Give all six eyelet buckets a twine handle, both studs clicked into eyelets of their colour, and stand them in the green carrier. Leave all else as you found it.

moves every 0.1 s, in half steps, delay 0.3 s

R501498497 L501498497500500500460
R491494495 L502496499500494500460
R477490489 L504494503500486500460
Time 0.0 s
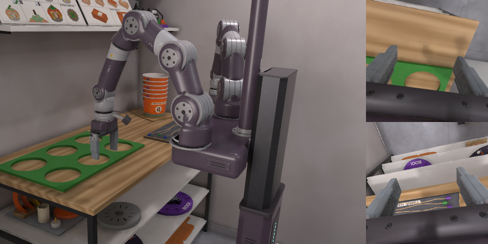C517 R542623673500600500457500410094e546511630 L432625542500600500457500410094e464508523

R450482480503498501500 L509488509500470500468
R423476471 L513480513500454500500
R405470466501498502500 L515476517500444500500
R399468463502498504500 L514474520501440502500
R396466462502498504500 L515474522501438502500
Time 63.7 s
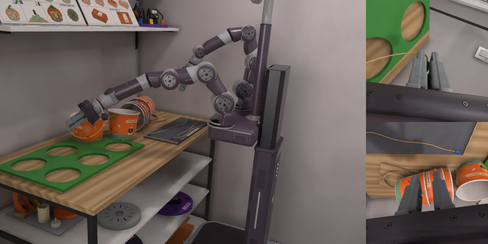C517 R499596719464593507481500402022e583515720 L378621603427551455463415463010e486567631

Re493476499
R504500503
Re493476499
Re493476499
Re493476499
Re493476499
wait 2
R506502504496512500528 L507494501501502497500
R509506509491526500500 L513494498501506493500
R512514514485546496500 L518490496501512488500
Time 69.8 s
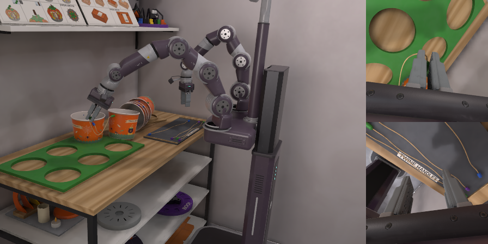C517 R505619724503600501460501592050e554516711 L403610597453588500412453500010e492530608

L514498524 B500515500
L514498529 B500515500
L514498529 B500516500
L514498529 B500516500
L515496530 B500516500
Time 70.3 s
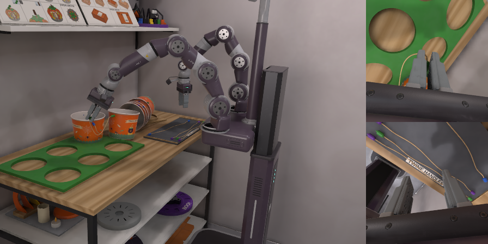C517 R502619717503600500460501592050e551516704 L403610597453588500412453501010e492527604

L515498530 B500516500
L515498530 B500516500
L517498530 B500517500
L516498532 B499517500
L515498530 B499517500
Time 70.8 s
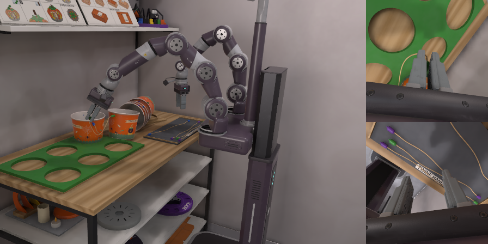C517 R498619709503600500460501592050e547516696 L403610597453588500412453501010e491525600

L515498530 B500517500
L515496530 B500518500
L514498533 B500518500
L516498532 B500517500
L517498530 B500517500
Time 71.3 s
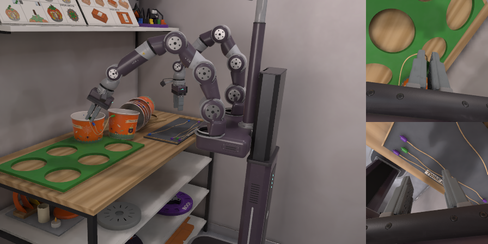C517 R495619700503600500460501592050e544516687 L403610596453588500412453501010e490524595

L516498532 B500518501
L515498530 B500517500
L516498532 B500517500
L516498532 B500517500
L515498530 B500517500
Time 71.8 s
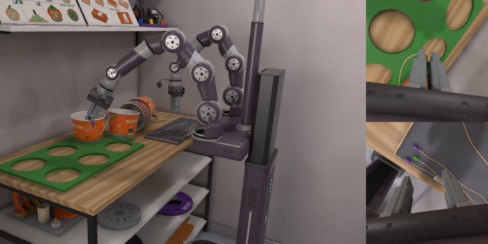C517 R491619691503600500460501592050e540516678 L403610596453588500412453501010e489522589

L514498529 B500517500
L515498530 B500517500
L515498530 B500516500
L514498529 B500516500
L514498529 B500516500
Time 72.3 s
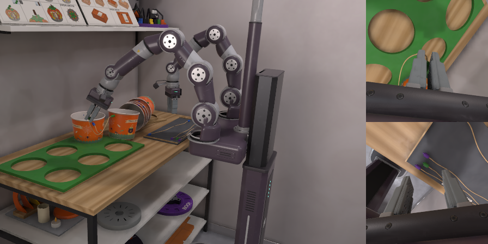C517 R487619683503600500460501592050e536516670 L403610596453588500412453501010e488522584

L513498527 B500515500
L513498527 B500514500
L515498526 B500515500
L515498526 B500515500
L512498523 B500514500
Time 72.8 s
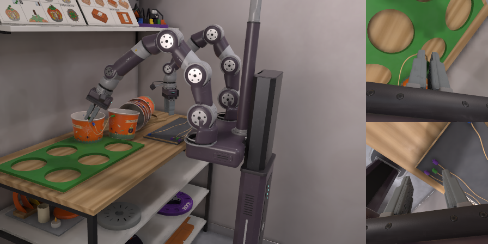C517 R484619675503600501460501592050e533516663 L402610596453588501412453501010e486521580

L512498523 B500513500
L512498525 B500513500
L512498523 B500512500
L511498522 B500512500
L510498520 B500511500
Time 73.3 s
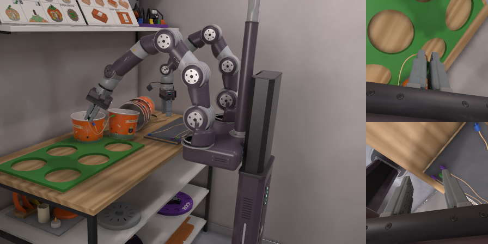C517 R481619668503600500460501592050e530516655 L403610596453589501411453501010e484521574

L510498520 B500511500
L511498517 B500510500
L511498517 B500510500
L510498515 B500509500
L508498516 B500508500
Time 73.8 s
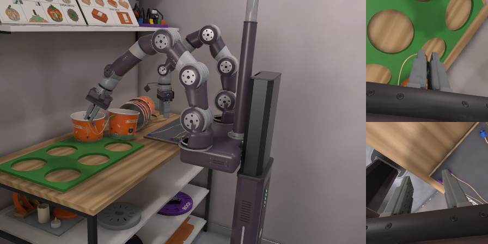C517 R479619662503600500460501592050e527516649 L402610596454589501411454501010e483521571

L506498513 B500507500
L506498513 B500507500
L508498512 B500507500
L506498508 B500506500
L505498506501498502500 B500505500
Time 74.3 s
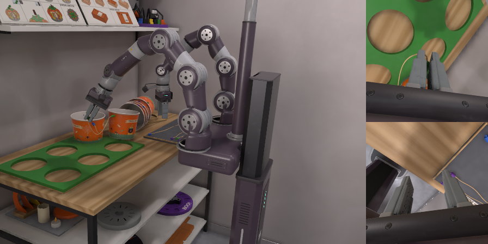C517 R477619659503600500460501592050e526516646 L402610596454589501411454501010e482522569

L506498508 B500504500
L505498506 B500503500
L504498504 B500502500
L504498503 B500502500
L504498503
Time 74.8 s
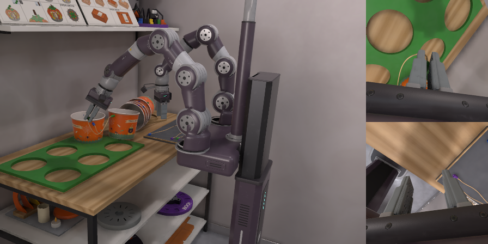C517 R476619656503600500460501592050e525516643 L402610595453588500412453500010e481522567

hold
hold
hold
hold
R502494499
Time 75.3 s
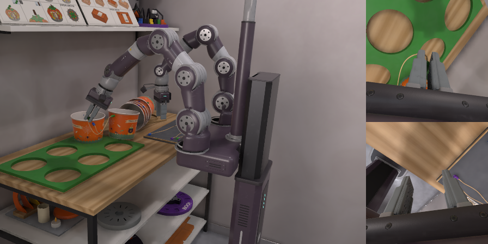C517 R476619655503600500460501592050e525516642 L402610595453588500412453500010e481522566

R502488499e500490500 L502500499e495494503
R502482499e498482501 Le491488504
R502478499e496478502 Le489486505
R502474499e498474501 Le489484505
R502468499e498470501 Le487482506
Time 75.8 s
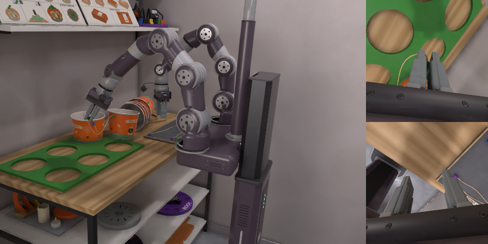C517 R476617655503600500460501592050e525514642 L402610596453588500412453500010e480520567

R502466499e498466501 Le486480507
R504462498e500464500 L502500499e484480508
R502460499e502464499 Le484482508
R502458499e504464498 Le487484506
R502458499e504466498 L502498499e487486506
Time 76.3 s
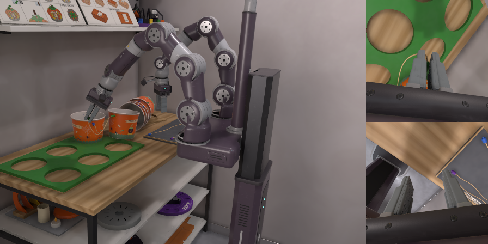C517 R476609655503600500460501592050e525508642 L403610596453588500412453500010e478516568

R502462499e502468499 Le487486506
R502468499e500470500 L502498499e489486505
R502472499e498472501 Le489488505
R503472501e496472500 Le490488507
R503470501e498470501 Le490488507
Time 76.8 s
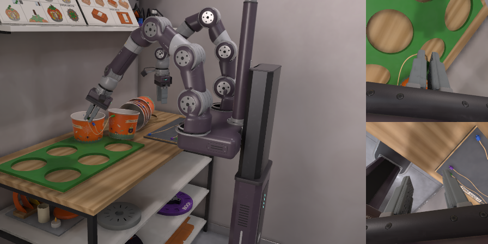C517 R476598655503600500460501592050e526496642 L403610595453588500412453500010e474511571

R502472499e497472499 Le492490506
R502472499e499474498 Le494492505
R502474499e500476500 L502498499e494492505
R502476499e497478499 Le494492505
R502476499e497478499 L502496499e496494504
